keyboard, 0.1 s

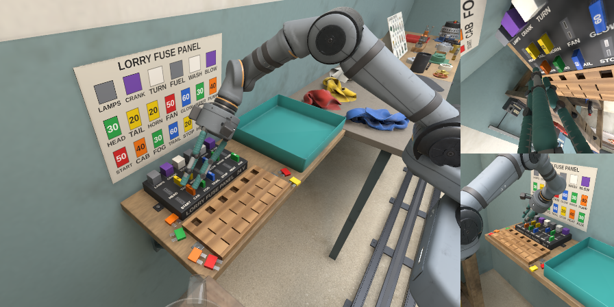R -91 458 478, -42 75 -51, 41 65 63, 25. Base. Camera 542, 2 61 79, 100 -3 0

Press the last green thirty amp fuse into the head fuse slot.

> a1 s5 i4 q5 j2 x25
